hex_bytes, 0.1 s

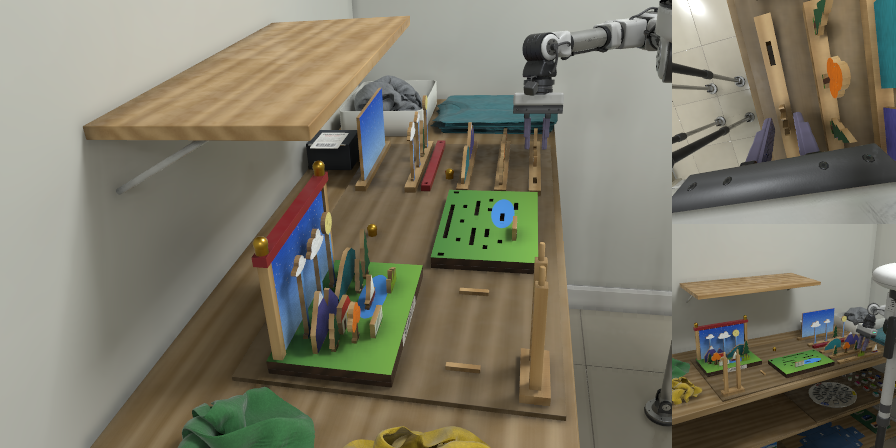R 428 563 1434, -8 96 -25, -96 -1 27, 28. Base. Camera 635, -4 45 89, 100 9 0

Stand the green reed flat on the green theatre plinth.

7E47FE868800800800BF5800800800
